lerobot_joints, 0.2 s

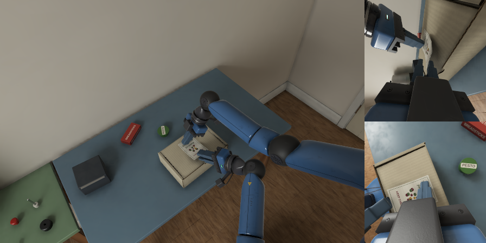R joints -10 47 46 30 -85 -75, 692 6 98, 5 51 -86, 100 -10 0, 0. L joints -44 15 83 -65 -74 -23, 592 -7 110, 85 40 -36, -37 -4 -93, 14. Torso joints 639. Base. Camera 165 273 1000, 55 -27 -79, -53 -84 -8
{"right_j1.pos": -10.1, "right_j2.pos": 47.4, "right_j3.pos": 46.4, "right_j4.pos": 29.9, "right_j5.pos": -85.1, "right_j6.pos": -74.6, "right_grip.pos": 0, "left_j1.pos": -43.8, "left_j2.pos": 15.0, "left_j3.pos": 83.0, "left_j4.pos": -65.2, "left_j5.pos": -73.6, "left_j6.pos": -22.7, "left_grip.pos": 15, "t1.pos": 639.0, "forward.pos": 0.0, "left.pos": 0.0, "turn_left.pos": 0.0}

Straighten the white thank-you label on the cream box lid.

{"right_j1.pos": -10.2, "right_j2.pos": 44.9, "right_j3.pos": 52.2, "right_j4.pos": 29.7, "right_j5.pos": -88.1, "right_j6.pos": -72.8, "right_grip.pos": 0, "left_j1.pos": -44.0, "left_j2.pos": 8.9, "left_j3.pos": 92.9, "left_j4.pos": -64.4, "left_j5.pos": -75.4, "left_j6.pos": -26.2, "left_grip.pos": 43, "t1.pos": 638.7, "forward.pos": 0.0, "left.pos": 0.0, "turn_left.pos": 0.0}
